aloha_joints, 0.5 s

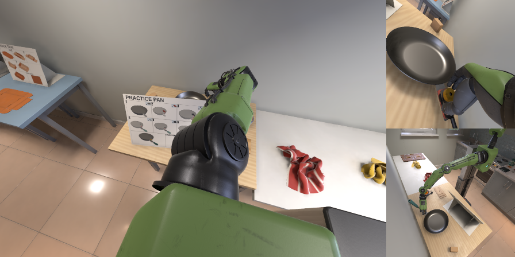R joints -50 73 33 37 84, 130 -786 71, -5 -14 -99, 94 -35 0, 43, tips 15 18 124, 24 75 125, 7 76 125, -10 40 66. Torso joints 818. Base. Head -74 56. Camera 69 -69 701, 15 -54 -83, -96 -27 0
[-0.878, 1.271, 0.577, 0.652, 1.460, 0.45, 0.015, 0.018, 0.124, 0.024, 0.075, 0.125, 0.007, 0.076, 0.125, -0.010, 0.040, 0.066, 0.818, 0.000, 0.000, 0.000, -1.300, 0.970]

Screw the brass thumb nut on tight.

[-0.883, 1.276, 0.574, 0.660, 1.463, 0.34, 0.015, 0.023, 0.124, 0.024, 0.070, 0.125, 0.007, 0.071, 0.125, -0.010, 0.040, 0.066, 0.818, 0.000, 0.000, 0.000, -1.299, 0.970]
